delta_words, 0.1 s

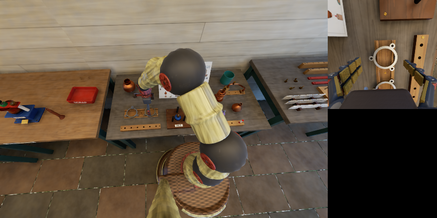R -110 793 436, 1 100 0, 8 0 -100, 121. Base. Camera 872, 0 88 47, 100 0 0

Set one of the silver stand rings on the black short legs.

R left 1 down 7 cw 1 tipleft 1 B500500500
